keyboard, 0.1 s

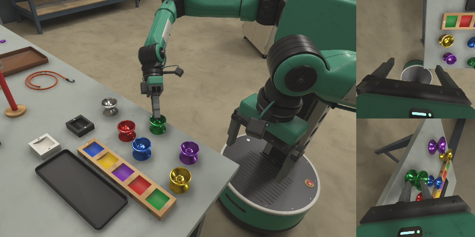R -33 529 621, 14 68 -72, 14 -73 -66, 24. L 184 370 322, 0 100 0, -66 0 75, 110. Camera 569, 5 65 76, 100 -7 0

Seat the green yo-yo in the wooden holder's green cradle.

-
